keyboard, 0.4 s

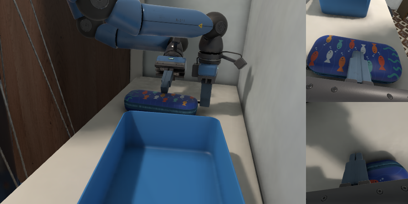R 170 286 762, 1 100 0, -28 0 -96, 1. L 46 252 779, -22 48 -85, -97 1 25, 0. Base. Camera 317, 2 36 93, 100 -4 0

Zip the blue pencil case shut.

R> a12 w22 q21 x1
